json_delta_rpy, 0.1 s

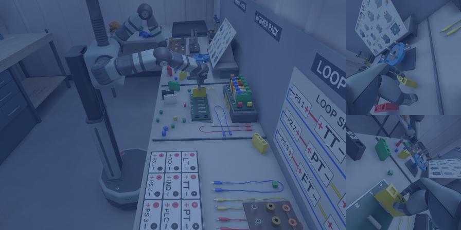R 598 3 100, 1 0 -100, 13 99 1, 9, tips 13 24 105, 13 54 105, 5 38 53, -8 37 47. L 495 280 111, 0 0 -100, -83 -56 0, 33, tips 13 -8 105, 13 -71 105, 5 -36 63, -8 -34 56. Base. Camera 341 -1212 796, 4 80 -59, 99 -10 -7

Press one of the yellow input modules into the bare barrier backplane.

{"right": {"position": {"x": 0.2, "y": -0.9, "z": -1.3}, "rotation": {"roll": 0.2, "pitch": 0.0, "yaw": 0.4}, "grip": 0.00}, "left": {"grip": 0.40}}
